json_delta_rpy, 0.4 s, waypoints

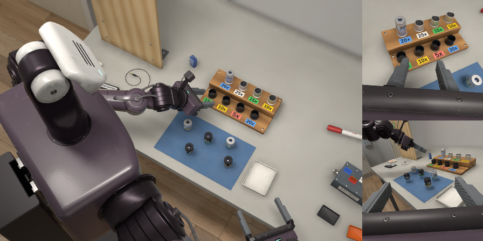R 399 -228 909, 26 96 -7, 96 -27 -11, 110. L 509 166 887, 77 -8 -64, -9 -100 2, 47. Base. Camera 2 -448 2189, 26 40 -88, 81 -58 -2

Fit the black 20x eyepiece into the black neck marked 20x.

{"right": {"position": {"x": 0.3, "y": 0.0, "z": -0.1}, "rotation": {"roll": -0.1, "pitch": 0.0, "yaw": 0.0}}, "left": {"position": {"x": -142.0, "y": -61.0, "z": -32.0}, "rotation": {"roll": 0.1, "pitch": -8.6, "yaw": -16.9}}, "base": {"forward": 0.1, "left": -0.1, "turn_left": 0.0}}
